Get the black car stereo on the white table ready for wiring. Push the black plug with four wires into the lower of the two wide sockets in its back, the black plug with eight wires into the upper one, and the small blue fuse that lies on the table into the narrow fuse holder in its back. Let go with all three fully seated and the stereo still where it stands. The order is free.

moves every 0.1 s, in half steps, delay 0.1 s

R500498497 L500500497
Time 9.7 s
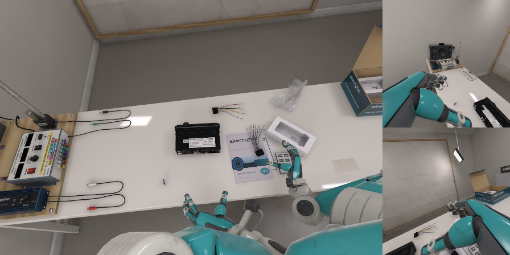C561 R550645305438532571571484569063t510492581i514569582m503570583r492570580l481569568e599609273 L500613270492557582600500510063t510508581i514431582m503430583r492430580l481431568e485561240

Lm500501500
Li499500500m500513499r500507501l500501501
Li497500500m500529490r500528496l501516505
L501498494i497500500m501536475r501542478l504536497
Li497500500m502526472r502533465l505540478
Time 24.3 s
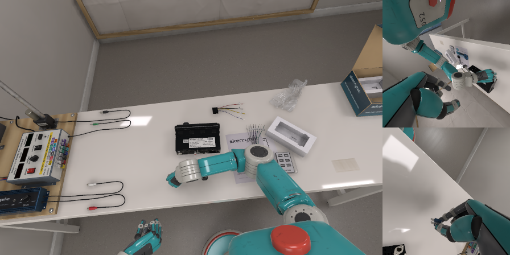C561 R475688304485576564450550429000t510524582i511535583m504529546r493526541l486526537e539654302 L467633259482553583402487487010t509483582i510455583m504471549r494473544l486475540e453626180

R525496507504474472500
R526496508504474472500
R526496508504474472500
R526496505503474473500
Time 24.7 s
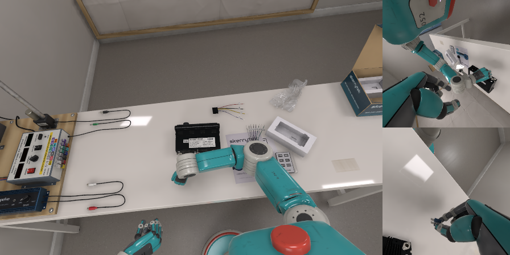C561 R480687305488576563472559424000t510524582i511535583m504529546r493526541l486526537e538651303 L467633259482553583402487487010t509483582i510455583m504471549r494473544l486475540e453626180

R526496505503474473500i501494498m500500499r500501499l500501499
R525498507504474472500
R525498507504476472500
R525498507504476472500
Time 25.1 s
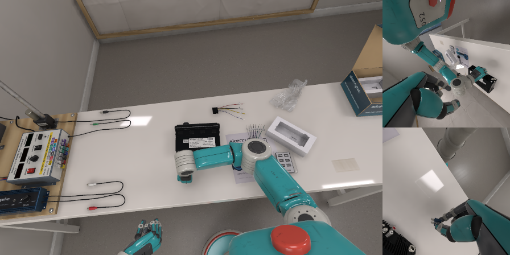C561 R484687307492577563499563423000t510524582i511535583m504529545r494527540l486527536e537649303 L467633259482553583402487487010t509483582i510455583m504471549r494473544l486475540e453626180

R525498507503474473500
R526500505503474473500
R526500505504474472500
R526500505504474472500
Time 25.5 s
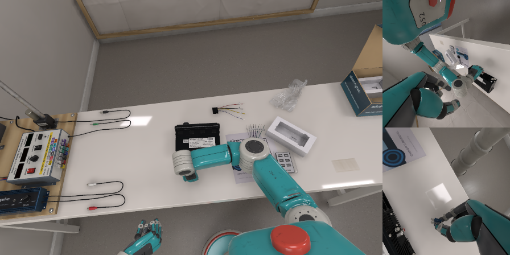C561 R489687309495577564526563427000t510524582i511535583m504529545r494527540l486527536e535647303 L467633259482553583402487487010t509483582i510455583m504471549r494473544l486475540e453626180

R526502505504474472500
R525502507505474474500e491482502
R525502507504474475500e488474504
R525502507503474473500e487474502
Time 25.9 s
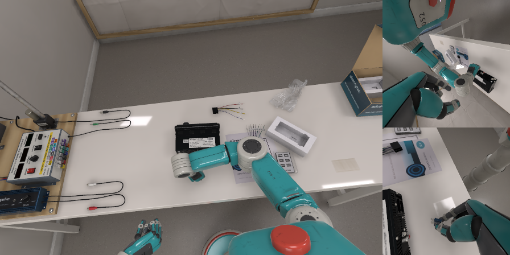C561 R494687310498576566552557436000t510524582i511535583m504529545r494527540l486527536e534645303 L467633259482553583402487487010t509483582i510455583m504471549r494473544l486475540e453626180

R526502505504474472500e487478499
R526502505504474472500e486480498
R526504505504476472500e486482498
R526504505503476473500e489484498
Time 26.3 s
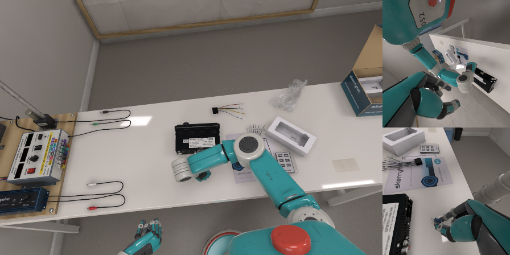C561 R499688312501574567573545449000t510524582i511535583m504529545r494527540l486527536e532640304 L467633259482553583402487487010t509483582i510455583m504471549r494473544l486475540e453626180

R525504507503474473500e488488497
R525504507504474472500e486488495
R526506505504474472500e489492495
R528506507503474473500e492498496
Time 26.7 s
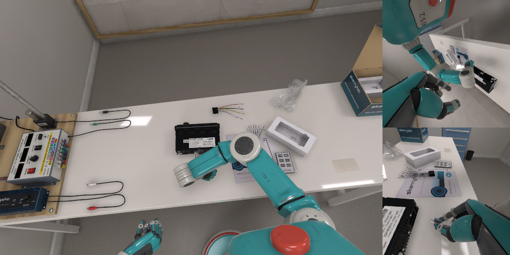C561 R504689313503572569589530466000t510524582i511535583m504529545r494527540l486527536e530637304 L467633259482553583402487487010t509483582i510455583m504471549r494473544l486475540e453626180

R526508505503474473500
R526510505503474473500
R525510507504476475500
R523512508505478476500
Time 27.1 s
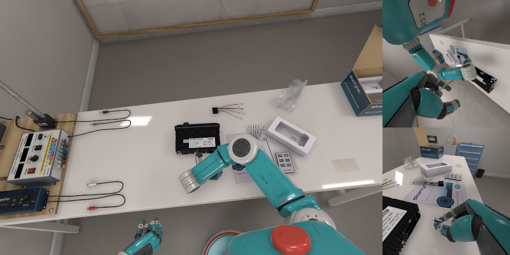C561 R509691315503570571598511484000t510524582i511535583m504529545r494527540l486527536e529637303 L467633259482553583402487487010t509483582i510455583m504471549r494473544l486475540e453626180

R521516512505480479500t502507498i501493498
R515524521501484484500
R510532527500490490500
R506532528
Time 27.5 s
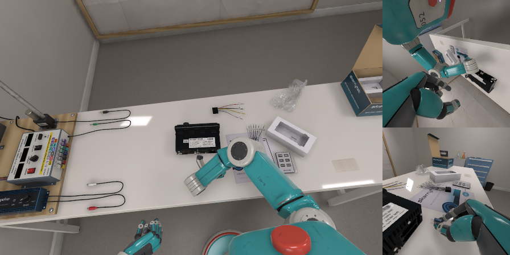C561 R513696318503568573600498497000t510524582i511535583m504529545r494527540l486527536e529640303 L467633259482553583402487487010t509483582i510455583m504471549r494473544l486475540e453626180

R504524522
R501512512
R502504503
hold
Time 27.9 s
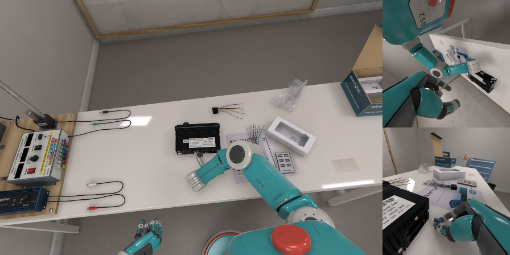C561 R513700322504568573600497498000t510524582i511535583m504529545r494527540l486527536e529643302 L467633259482553583402487487010t509483582i510455583m504471549r494473544l486475540e453626180

hold
R499496506502504496500
R497496510502510493500
R499496508502508496500
R500498507
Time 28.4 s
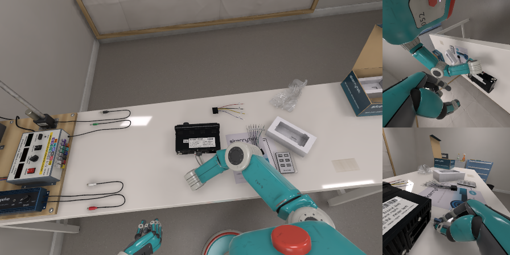C561 R513700324508567574600494495000t510524582i511535583m504529545r494527540l486527536e527644301 L467633259482553583402487487010t509483582i510455583m504471549r494473544l486475540e453626180

R503498508
R504498505
R502498503
hold
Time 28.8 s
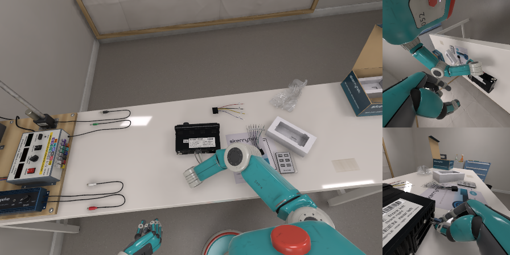C561 R512700325509567574600494494000t510524582i511535583m504529545r494527540l486527536e527644301 L467633259482553583402487487010t509483582i510455583m504471549r494473544l486475540e453626180

hold
hold
R504498499
R506498501
hold
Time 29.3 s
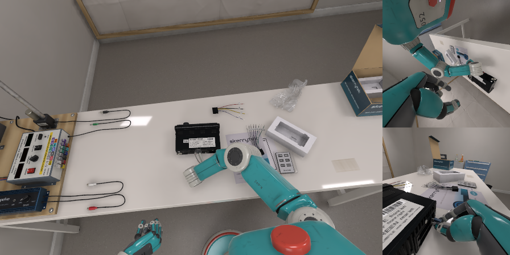C561 R512700326509567574600494494000t510524582i511535583m504529545r494527540l486527536e527644301 L467633259482553583402487487010t509483582i510455583m504471549r494473544l486475540e453626180

R503498500
R503498500
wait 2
R503498500
R502498503
hold
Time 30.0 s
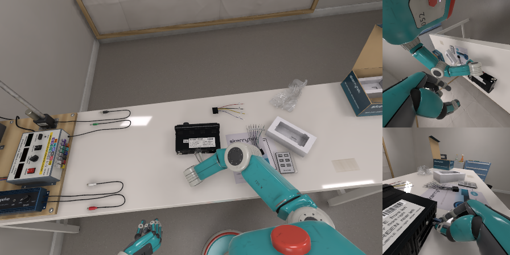C561 R513700326509567574600494494000t510524582i511535583m504529545r494527540l486527536e528644301 L467633259482553583402487487010t509483582i510455583m504471549r494473544l486475540e453626180

R501498502
R502498503
hold
hold
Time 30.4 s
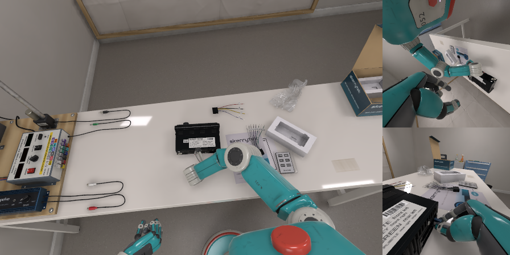C561 R512700327509567574600494494000t510524582i511535583m504529545r494527540l486527536e527644301 L467633259482553583402487487010t509483582i510455583m504471549r494473544l486475540e453626180

R503500500
Rt500508498
hold
R505498496
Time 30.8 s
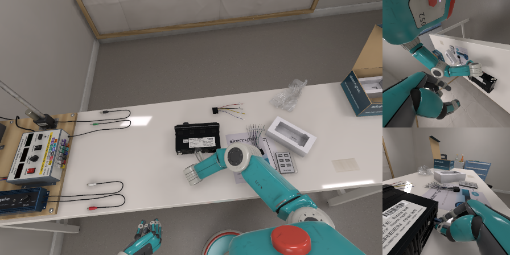C561 R512700327509567574600494494000t510524582i511535583m504529545r494527540l486527536e527644301 L467633259482553583402487487010t509483582i510455583m504471549r494473544l486475540e453626180

R516498481
R527498463
R542498459
R550496466
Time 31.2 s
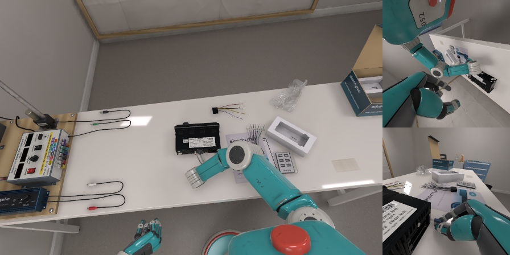C561 R515700323509567574600494494000t510524582i511535583m504529545r494527540l486527536e529643302 L467633259482553583402487487010t509483582i510455583m504471549r494473544l486475540e453626180

R545496474
R536496481
R522498489
hold
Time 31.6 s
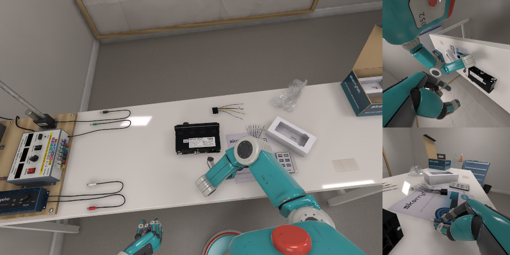C561 R524699317509567574600494494000t509524582i511535583m504529545r494527540l486527536e535642304 L467633259482553583402487487010t509483582i510455583m504471549r494473544l486475540e453626180

hold
hold
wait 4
R483500507
R466500515
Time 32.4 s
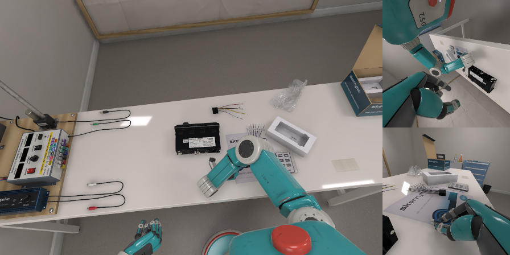C561 R524699317509567574600494494000t509524582i511535583m504529545r494527540l486527536e535642305 L467633259482553583402487487010t509483582i510455583m504471549r494473544l486475540e453626180

R459502518
R460502517
R467500519
R475498521
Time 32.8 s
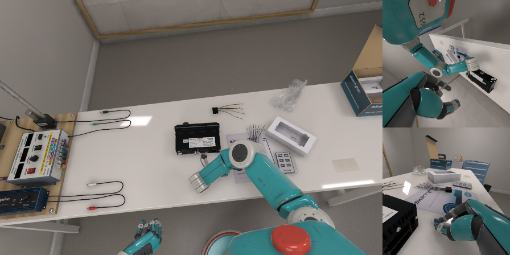C561 R515700321509567574600494493000t509524582i511535583m504529545r494527540l486527536e529644301 L467633259482553583402487487010t509483582i510455583m504471549r494473544l486475540e453626180

R487498519
R496498515t502508497
R502498509
hold
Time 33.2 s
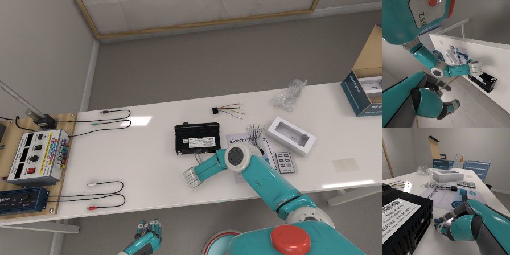C561 R512700325509567574600494493000t510524582i511535583m504529545r494527540l486527536e528644301 L467633259482553583402487487010t509483582i510455583m504471549r494473544l486475540e453626180

hold
hold
R504498499497500502500
R504498502494500505500
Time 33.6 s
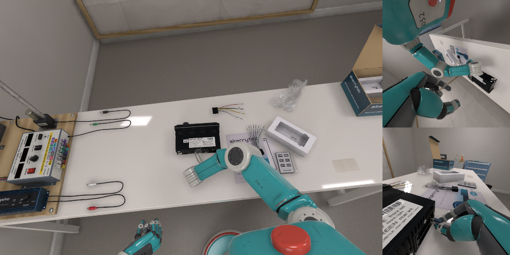C561 R512700326509567573600494494000t510524582i511535583m504529545r494527540l486527536e528644301 L467633259482553583402487487010t509483582i510455583m504471549r494473544l486475540e453626180

R504498505494500505500
R504498505494500505500
hold
hold
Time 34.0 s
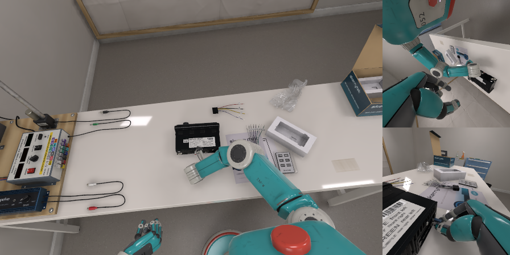C561 R513700327506571570600497494000t510524582i511535583m504529545r494527540l486527536e529643302 L467633259482553583402487487010t509483582i510455583m504471549r494473544l486475540e453626180

hold
R503498500500502500500
hold
R503498500
R503498500
